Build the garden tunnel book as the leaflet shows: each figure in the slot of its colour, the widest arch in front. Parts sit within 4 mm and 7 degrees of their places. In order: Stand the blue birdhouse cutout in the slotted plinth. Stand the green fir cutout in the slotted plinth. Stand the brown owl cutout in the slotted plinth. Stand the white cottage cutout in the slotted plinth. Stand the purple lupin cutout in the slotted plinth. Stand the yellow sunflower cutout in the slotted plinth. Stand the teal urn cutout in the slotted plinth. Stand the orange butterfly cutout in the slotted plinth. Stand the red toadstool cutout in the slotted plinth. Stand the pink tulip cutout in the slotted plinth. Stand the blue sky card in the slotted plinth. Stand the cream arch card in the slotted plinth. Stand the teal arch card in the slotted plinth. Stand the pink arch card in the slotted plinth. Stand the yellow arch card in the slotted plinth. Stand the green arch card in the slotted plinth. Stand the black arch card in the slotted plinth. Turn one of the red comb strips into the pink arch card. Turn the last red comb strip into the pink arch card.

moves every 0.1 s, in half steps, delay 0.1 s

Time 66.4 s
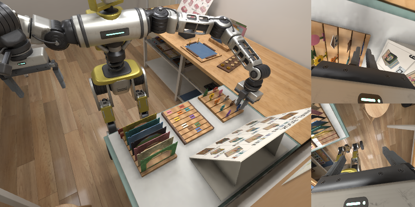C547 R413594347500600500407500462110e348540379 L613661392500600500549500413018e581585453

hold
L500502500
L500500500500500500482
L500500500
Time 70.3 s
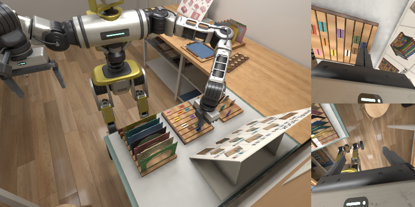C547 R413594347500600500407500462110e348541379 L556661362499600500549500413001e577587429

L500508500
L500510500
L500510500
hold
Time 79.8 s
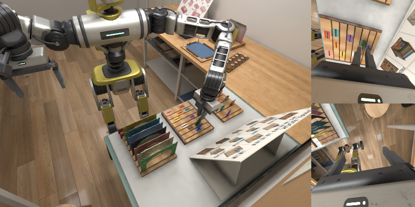C547 R413594347500600500407500462110e348541379 L558650370500600499550500413013e580582439

L567486543e509486557
L580496551
L587502555
L587506555500500500504
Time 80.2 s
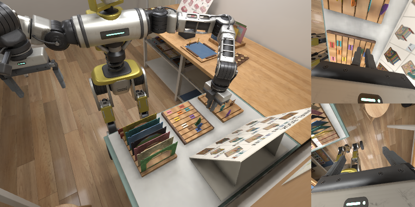C547 R413594347500600500407500462110e348541379 L570647378500600500550500413013e581580449

L587506555
L587504555
L589504554
L587506555
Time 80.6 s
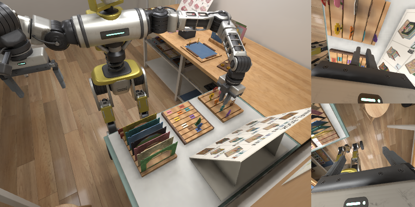C547 R413594347500600500407500462110e348541379 L591648391499600499550500413017e581580463

L580514551
L569520542
L543526527
L519526512
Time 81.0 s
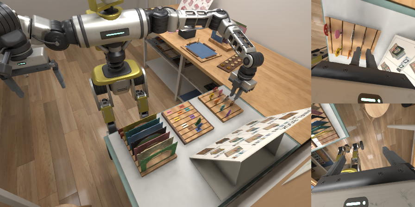C547 R413594347500600500407500462110e348541379 L607652401499600499550500413017e580581466

L504518504
L500508500
hold
hold
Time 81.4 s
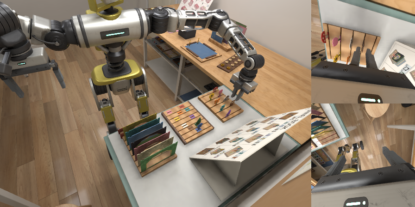C547 R413594347500600500407500462110e348541379 L609655402500600500550500413017e580581466

L500510500
L500520500
L500534500
L500542498
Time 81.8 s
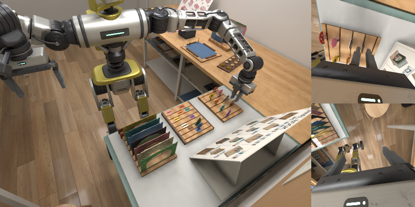C547 R413594347500600500407500462110e348541379 L609658402500600500550500413017e580582466

L500536500
L500522500
L500510500
hold
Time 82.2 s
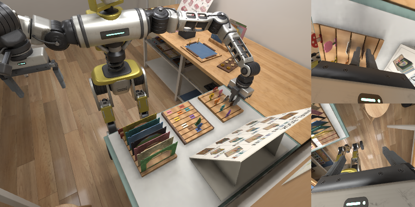C547 R413594347500600500407500462110e348541379 L609664402499600500550500413017e581583463

L500502500
L500500500500500498482
hold
L500500500500500500500
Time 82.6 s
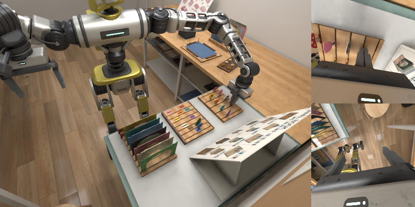C547 R413594347500600500407500462110e348541379 L609665402500600500550499413001e581583464

L500500500
L500498500
L500484500
L498466498
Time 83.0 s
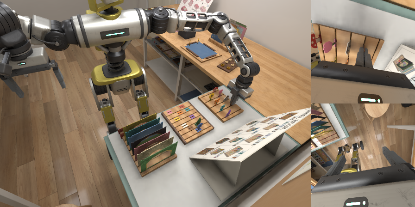C547 R413594347500600500407500462110e348541379 L609664402500600500550500413001e581583463

L487440491
L472422481
L448426470e502482502
L431440458e505486487
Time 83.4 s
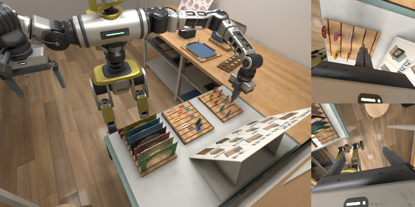C547 R413594347500600500407500462110e348541379 L604651399500600499550499413001e580581466

L418458449e507492473
L413472445e506496463
L411480444
L409484444
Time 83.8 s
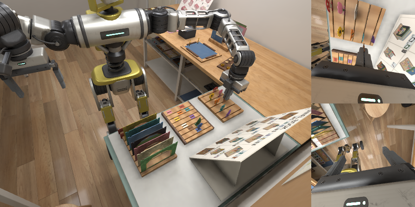C547 R413594347500600500407500462110e348541379 L584642387501600500550499413001e581579459

L409486444
L409486444
L409490444
L409492444e493494422
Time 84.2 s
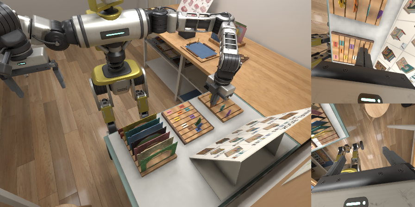C547 R413594347500600500407500462110e348541379 L567639377500600500550499413001e582579449

L411502446e487496421
L420512451e484502427
L446532466e486510447
L472550483
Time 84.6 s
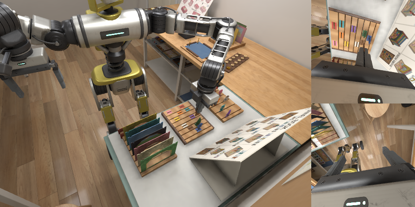C547 R413594347500600500407500462110e348541379 L549641366500600500550500413001e579578433

L491572495
L498582498
L500568500
L500544500
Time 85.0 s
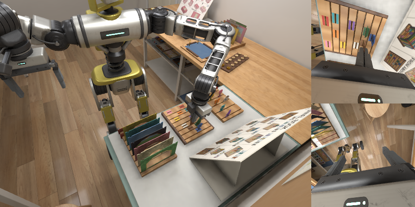C547 R413594347500600500407500462110e348541379 L547657364500600500550500413001e577585428

L502522500
L502508500
L500502500
hold
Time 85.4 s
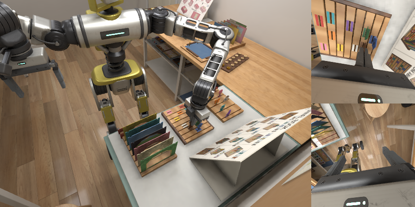C547 R413594347500600500407500462110e348541379 L547660364500600500550500413001e577586428

hold
L500502500
L500504500
L498506500
L498508500
L500508500
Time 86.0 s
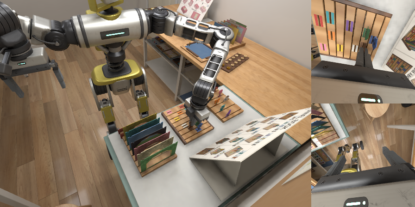C547 R413594347500600500407500462110e348541379 L547661364500600500550500413001e577587428

L500508500
L500508500
L500510500
L500510500
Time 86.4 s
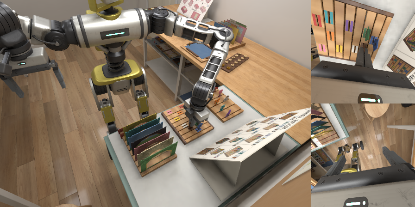C547 R413594347500600500407500462110e348541379 L547663364500600500550500413001e576588427

L500508500
L500508500
hold
L500502500
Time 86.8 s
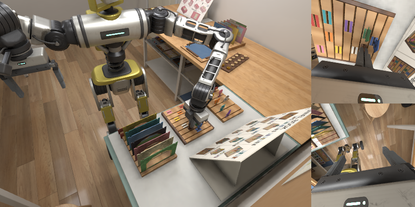C547 R413594347500600500407500462110e348541379 L547665364500600499550500413001e576589427

hold
hold
L500502500500500500513
hold
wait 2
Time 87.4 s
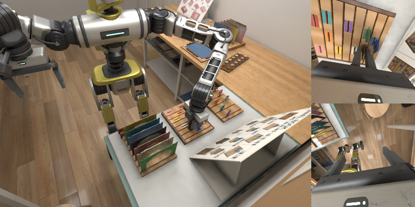C547 R413594347500600500407500462110e348541379 L547665364500600500550500413014e576589427

L500490500
L500474500
L500456500e504474504
L500440500
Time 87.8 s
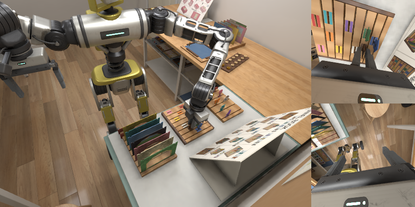C547 R413594347500600500407500462110e348541379 L547663364500600499550500413014e577588428

L513440511
L533454526
L554474546
L569488559
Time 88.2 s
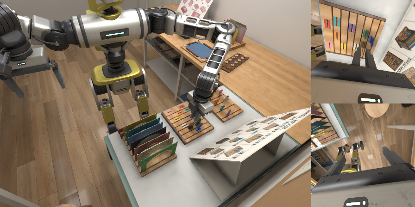C547 R413594347500600500407500462110e348541379 L552650368500600499550499413014e580582436

L578496566
L580500567
L578502568502500500504
L578500566
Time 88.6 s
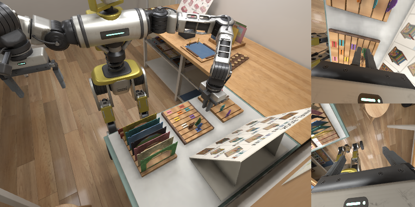C547 R413594347500600500407500462110e348541379 L568649382500600499550499413014e582581454

L580500565
L580500567
L580500567
L580500567
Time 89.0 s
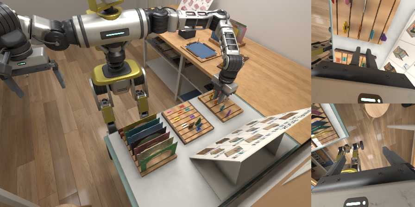C547 R413594347500600500407500462110e348541379 L585649396500600500550500413018e580580469

L576506564500500500500
L569514559
L553520544
L529524525
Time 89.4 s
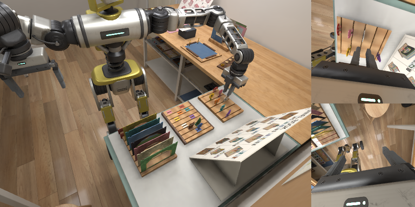C547 R413594347500600500407500462110e348541379 L599651408500600500550500413018e578579475

L511522509
L502514502
hold
hold
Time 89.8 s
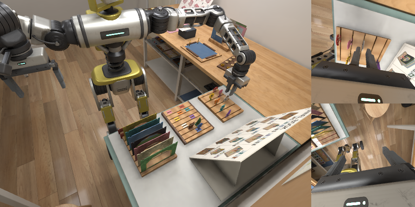C547 R413594347500600500407500462110e348541379 L603655411500600500550500413018e578580476

hold
L500508500
L500520500
L500534500
L500542500
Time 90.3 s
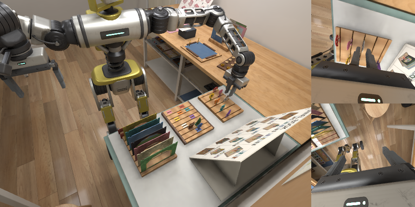C547 R413594347500600500407500462110e348541379 L603657412500600500550500413018e578580475

L500536500
L500524500
hold
L500504500
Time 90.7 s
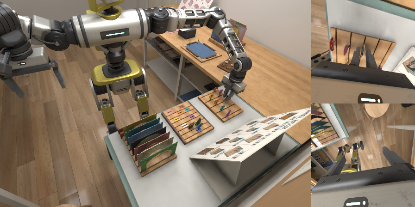C547 R413594347500600500407500462110e348541379 L603665412500600500550500413018e579581473

hold
L500500500500500500482
hold
hold
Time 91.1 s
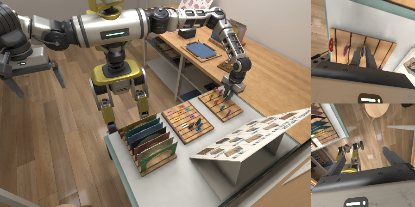C547 R413594347500600500407500462110e348541379 L603665412500600500550500413003e579581473

hold
L500492500
L500478500
L495454494
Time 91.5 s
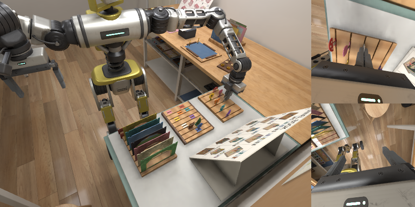C547 R413594347500600500407500462110e348541379 L603664412500600500550500413001e579581473

L487428489
L467422478
L446434464
L428456450
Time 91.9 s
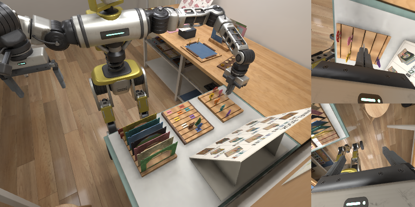C547 R413594347500600500407500462110e348541379 L600651409500600500550500413001e578579476

L419478443
Re500500500 L415494441e513498452
L415504441
L415508439
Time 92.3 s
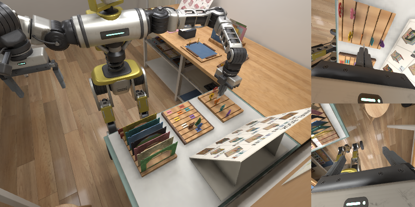C547 R413594347500600500407500462110e348541379 L583645398500600500550500413001e580580469

L413514441
L415512439
L415512439
L415516441e496504416
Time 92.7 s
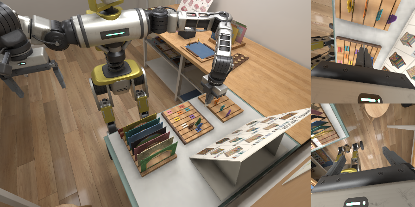C547 R413594347500600500407500462110e348541379 L563648383500600500550500413001e581581450

L415520441
L423528444
L432540451
L452544467
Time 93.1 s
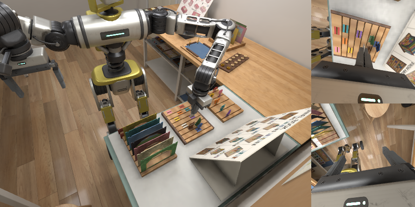C547 R413594347500600500407500462110e348541379 L547652373500600500550500413001e579582435

L476538485
L493526495
L500514500
L500506500
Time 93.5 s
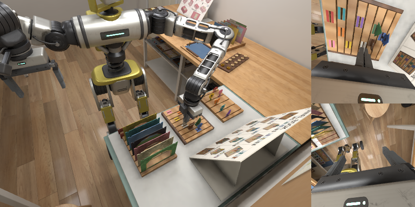C547 R413594347500600500407500462110e348541379 L540660368500600500550500413001e577587428

hold
hold
hold
L502502500
L502504500
